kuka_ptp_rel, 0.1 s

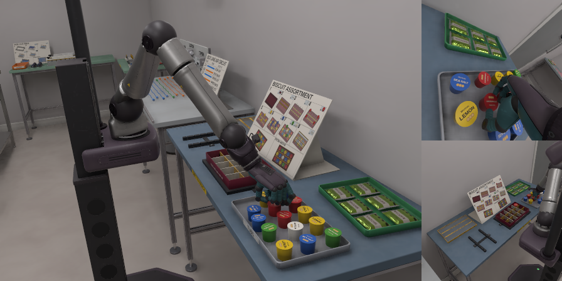R joints 65 47 12 97 18 1 -33, 408 -460 883, 0 0 -100, 70 -71 1, 22, tips 17 21 106, 17 71 107, 6 44 72, -10 40 64, -21 39 58. Torso joints 711. Base. Camera -22 -1389 1460, 25 91 -34, 95 -29 -7

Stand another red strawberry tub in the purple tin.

PTP_REL {A1 -0.65, A2 -1.92, A3 -0.78, A4 0.52, A5 0.25, A6 1.36, A7 0.51}
GRIP(17.6)
SET_middle({middle_x 0.0, middle_y 0.1, middle_z -1.4})
SET_ring({ring_x 0.0, ring_y 0.0, ring_z -1.4})
